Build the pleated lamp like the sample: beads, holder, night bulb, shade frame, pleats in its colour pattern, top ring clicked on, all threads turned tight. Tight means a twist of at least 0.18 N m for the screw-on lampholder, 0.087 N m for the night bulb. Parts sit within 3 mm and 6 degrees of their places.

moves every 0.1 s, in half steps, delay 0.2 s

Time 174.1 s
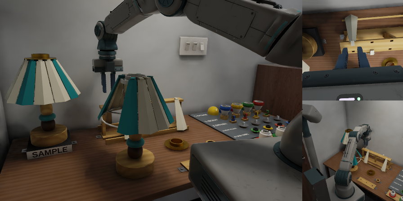C515 R457553455500600500591500542022e516473393

R500510500
hold
hold
hold
R502506499
R502514499
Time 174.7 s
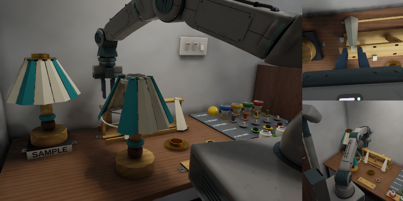C515 R457555455500600500591500542022e516474394

R503520498
R503520498
R502516499
R500512500
R500506500
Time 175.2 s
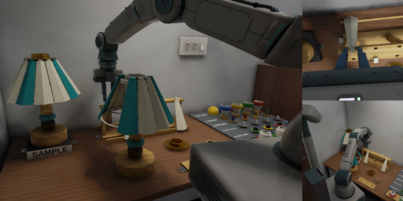C515 R457559455500600500591500542022e516475394

R500502500500500500488
hold
hold
R502500499500500500497
hold
hold
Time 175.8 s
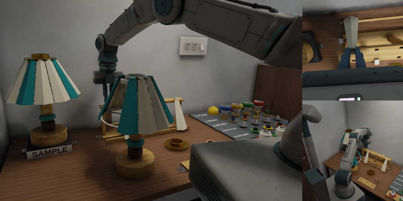C515 R457560455500600500591500542011e515475394

R500496500
R500484500
R500468500500498500500
R499440496500492500500
R496416491500484500500
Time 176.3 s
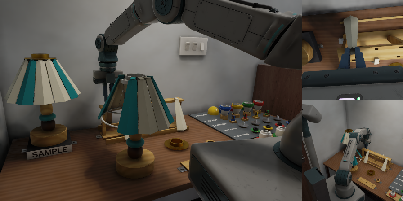C515 R457557455500600500590500543011e516474394

R492398481500474500500
R491394472500464500500
R494396463500454500500
R499400452500450500500
R508412437499448498500
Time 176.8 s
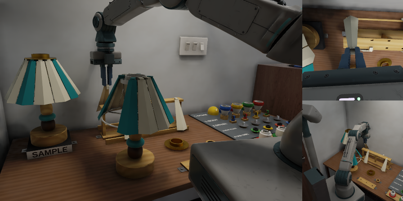C515 R456536451499600500580501560011e519463389

R516424424497446499500
R523442412498446501500
R529454406500446500500
R530466398500446500500
R529472396500444500500e549432436
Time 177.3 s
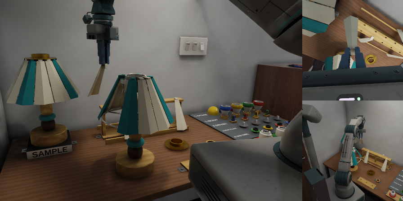C515 R459517433499600499544501590011e529443377

R529478396500446500500
R530482393500446500500
R531488395498446501500
R533494398497446499500
R536504413499452498500
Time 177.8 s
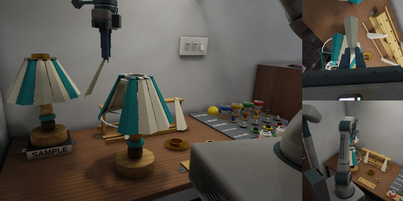C515 R468511404498600500493500600011e542428362

R537514429500458500500
R541528453500466500500
R541536475498476501500
R532534490498486501500
R522524500
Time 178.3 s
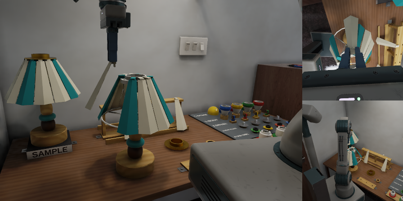C515 R476514388498600499461500592011e551422355

R511512502
hold
hold
hold
R500500500
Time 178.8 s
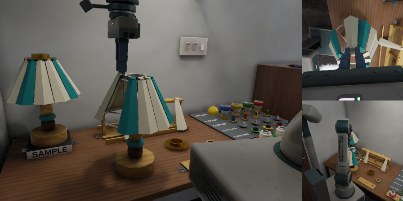C515 R480519388498600498458501591011e552421355

R500504500
R501508502502500499500
R501512502
R501512502
R501510502
R500508500
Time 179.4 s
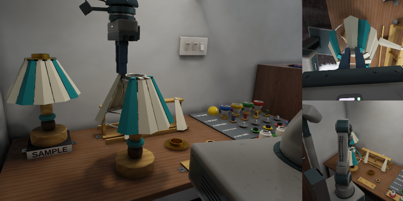C515 R480521388498600499457500591011e552422355

hold
R500502500
hold
hold
hold
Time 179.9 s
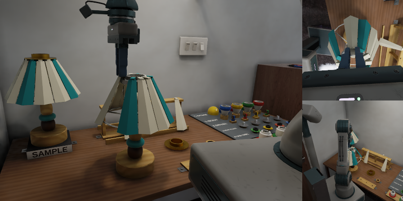C515 R480522389498600499458500591011e551422355

R502500499500500500507
hold
hold
hold
R500492500
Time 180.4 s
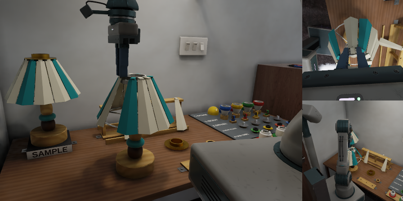C515 R480522388499600499458500591018e551422355

R500476500
R502460506500504500504
R507452514500508500500
R517460529500516500500
R528476549499524498500
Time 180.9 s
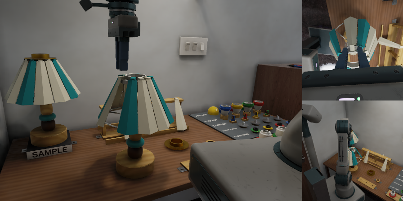C515 R481515390499600499460500592022e554421354

R540494570499534498500
R550508589499542498500
R556514602500548500500
R559518605500550500500
R559522605500550500500
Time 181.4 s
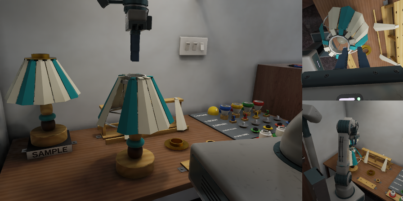C515 R491514408499600499489501599022e555421358

R559526602502550499500
R558530601502550499500
R558534601500548500500
R555538600500548500500
R555544600502548499500
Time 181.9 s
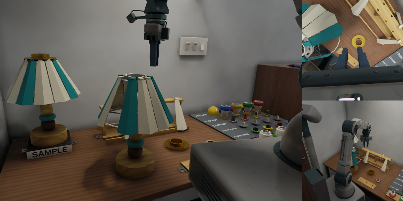C515 R507521436499600499536501593022e554426370

R553548597502548499500e479538558
R555550596500548500500
R552554592500548500500
R552556592502548499500
R549558587502546499500
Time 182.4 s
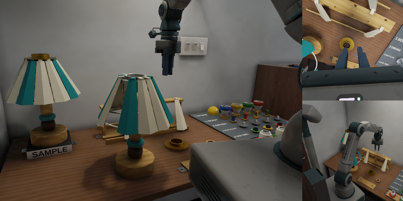C515 R519533458499600499568501573022e550436386

R544558579502544499500
R536562565502536499500
R526566545503526501500
R515562526501516502500
R508548512500508500500
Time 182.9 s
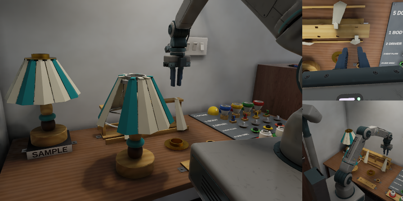C515 R529548476500600500589500546022e548450400

R501530504
hold
hold
hold
hold
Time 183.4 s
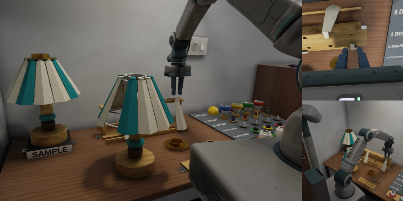C515 R529555478500600500590500543022e548454403

R500512500
R498522501500502500500
R498528501
R498520501
R502512499
R502504499500500500488
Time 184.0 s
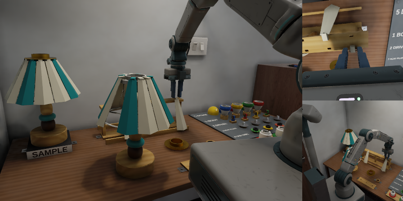C515 R529560478500600500591500542022e547456405

R500500500
hold
R500498500501500502497
hold
hold
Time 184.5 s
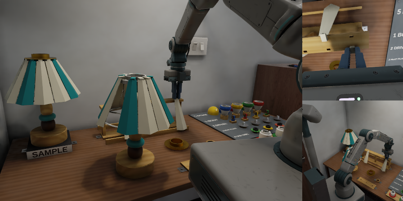C515 R529560478500600500591500542011e547456405

R500498500
R500486500
R500468500500498500500
R497440492500494500500
R495420482499486498500
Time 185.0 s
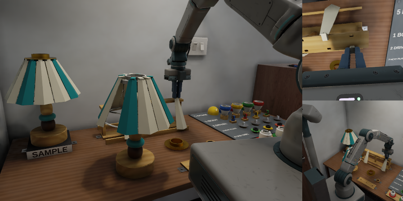C515 R529557478499600500591501542011e548454404

R490414461501474497500
R485422442500462500500
R480432424500452500500
R476436415499448498500
R474440407499446498500
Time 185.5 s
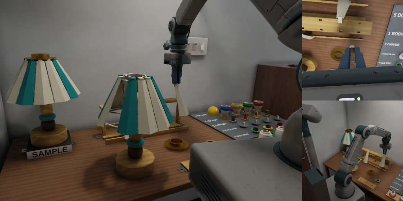C515 R526538467500600500577500564011e551440392

R471444404499444498500
R473448402499444498500
R472450401497446499500
R469454400497446499500
R469458400497446499500
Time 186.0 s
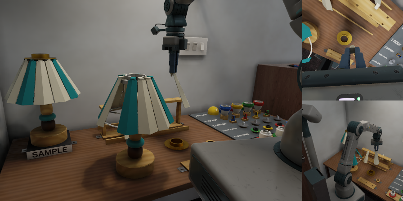C515 R519524443501600501539499592011e557427373

R465462398499444498500
R464466396499444498500
R464470396499446498500
R462474400497448499500
R461484410497452499500
